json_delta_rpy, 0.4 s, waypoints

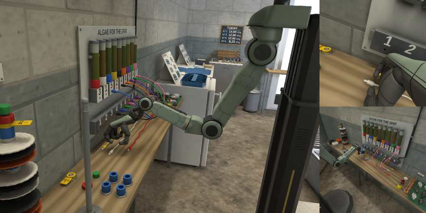R 701 99 804, 2 30 -95, 100 -7 0, 18, tips 22 30 129, 23 82 131, 8 52 89, -13 48 80. Camera 252 1183 1400, 20 -93 -31, -97 -23 5

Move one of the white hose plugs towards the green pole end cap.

{"arm": {"position": {"x": 17.3, "y": -0.7, "z": -17.6}, "rotation": {"roll": 0.3, "pitch": -0.3, "yaw": -0.3}, "thumb": {"thumb_x": 0.0, "thumb_y": -0.1, "thumb_z": 0.0}, "index": {"index_x": 0.0, "index_y": 0.1, "index_z": 0.0}, "middle": {"middle_x": 0.0, "middle_y": 0.3, "middle_z": -0.5}, "ring": {"ring_x": 0.0, "ring_y": -0.1, "ring_z": 0.0}}}
